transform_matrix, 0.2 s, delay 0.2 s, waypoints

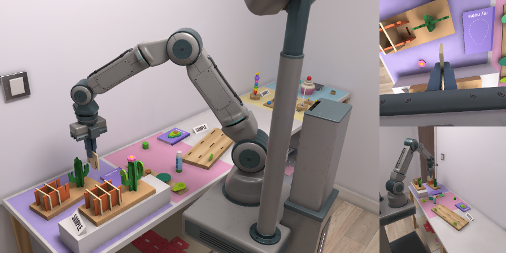R 537 242 182, -1 0 -100, -22 -98 0, 4. Base. Camera -350 940 831, 51 -74 -45, -82 -58 2
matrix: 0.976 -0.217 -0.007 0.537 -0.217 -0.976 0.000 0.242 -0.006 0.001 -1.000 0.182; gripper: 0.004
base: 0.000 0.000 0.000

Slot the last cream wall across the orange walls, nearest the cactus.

matrix: 1.000 -0.025 -0.002 0.595 -0.025 -1.000 0.002 0.320 -0.003 -0.002 -1.000 0.159; gripper: 0.000
base: 0.000 0.000 0.001
